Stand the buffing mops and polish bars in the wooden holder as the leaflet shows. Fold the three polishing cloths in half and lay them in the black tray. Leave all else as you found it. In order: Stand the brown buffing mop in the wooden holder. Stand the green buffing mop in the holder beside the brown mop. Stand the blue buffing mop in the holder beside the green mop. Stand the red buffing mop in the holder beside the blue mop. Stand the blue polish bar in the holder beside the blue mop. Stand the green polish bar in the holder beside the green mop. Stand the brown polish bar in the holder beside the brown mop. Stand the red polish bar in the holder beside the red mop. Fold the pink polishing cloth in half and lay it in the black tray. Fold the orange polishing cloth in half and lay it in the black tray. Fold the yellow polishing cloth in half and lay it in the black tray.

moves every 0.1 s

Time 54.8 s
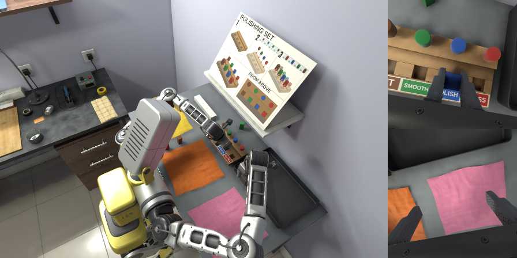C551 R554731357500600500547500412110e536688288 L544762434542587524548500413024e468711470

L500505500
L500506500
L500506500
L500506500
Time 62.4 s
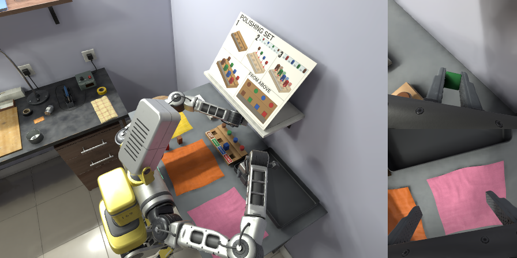C551 R554731357500600500547500412110e536688288 L563748468534571561588500452024e479707459

L484487485503515497500
L482490484503515498500
L479494482501515500500
L478497481499515502500
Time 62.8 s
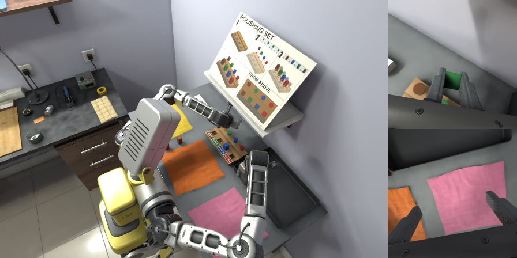C551 R554731357500600500547500412110e536688288 L555744460549569554574500433024e468703468

L476500480497515504500
L474502480496515505500
L475503481495513506500
L477506482495512507500
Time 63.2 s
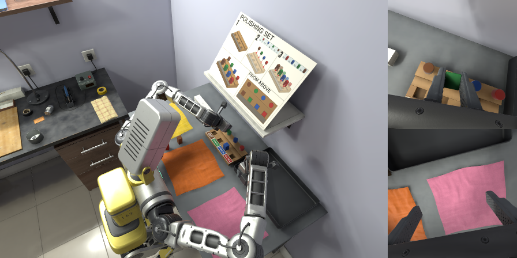C551 R554731357500600500547500412110e536688288 L544745452553575539559500419024e459703475

L480514484495511507500
L483521487495509507500
L489524492496505506500
L495523497498502504500
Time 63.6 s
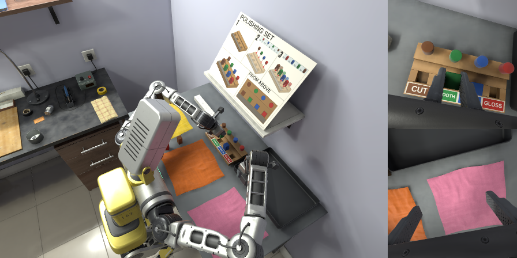C551 R554731357500600500547500412110e536688288 L538753447550582528549500413024e455706478

L498521499499501503500
L499518500499501502500
L500511500
hold
